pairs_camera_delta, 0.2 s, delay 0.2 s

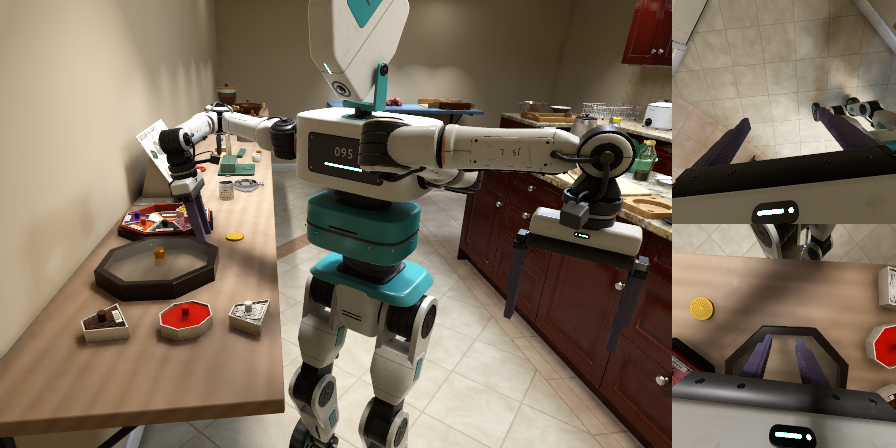R -362 27 1192, 17 91 38, 5 38 -92, 44. L 331 149 649, -4 93 37, -84 -23 50, 128. Base. Camera 587, 4 -93 -37

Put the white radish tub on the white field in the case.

R: position x=+63 y=+41 z=-98 rotation rx=-0.8 ry=+5.9 rz=+2.4 | L: position x=+0 y=+0 z=+0 rotation rx=+0.0 ry=+0.0 rz=+0.0 | base forward=+0 left=+0 turn_left=+0.0
